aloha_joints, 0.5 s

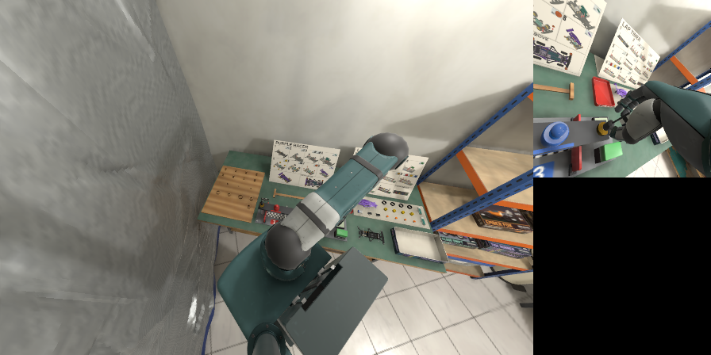R joints 93 61 130 -55 0, 56 -419 176, 0 -11 -99, -5 -99 11, 28, tips 15 25 124, 24 68 125, 7 68 125. Torso joints 910. Base. Camera -4 125 1053, 45 -38 -81, -65 -76 0
[1.616, 1.066, 2.271, -0.957, 0.001, 0.29, 0.015, 0.025, 0.124, 0.024, 0.068, 0.125, 0.007, 0.068, 0.125, 0.910, 0.000, 0.000, 0.000]

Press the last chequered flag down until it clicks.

[1.660, 0.993, 2.313, -0.949, -0.003, 0.30, 0.015, 0.025, 0.124, 0.024, 0.069, 0.125, 0.007, 0.069, 0.125, 0.910, 0.000, 0.000, 0.000]
